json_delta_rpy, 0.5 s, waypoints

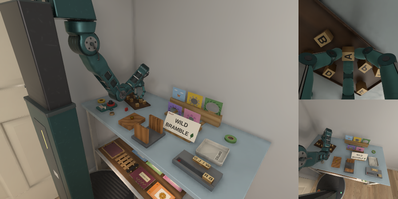R 510 68 36, 0 0 -100, -18 -98 0, 17, tips 0 -21 153, 17 10 153, -9 5 152. Camera -330 -689 538, 72 55 -42, 62 -79 2

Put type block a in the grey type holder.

{"arm": {"position": {"x": 3.7, "y": -85.9, "z": 60.0}, "rotation": {"roll": 1.4, "pitch": 0.9, "yaw": -16.3}, "grip": 0.02, "thumb": {"thumb_x": 0.0, "thumb_y": 3.3, "thumb_z": -1.2}, "index": {"index_x": -5.6, "index_y": -3.8, "index_z": -1.9}, "middle": {"middle_x": 2.1, "middle_y": -1.5, "middle_z": -1.3}}}
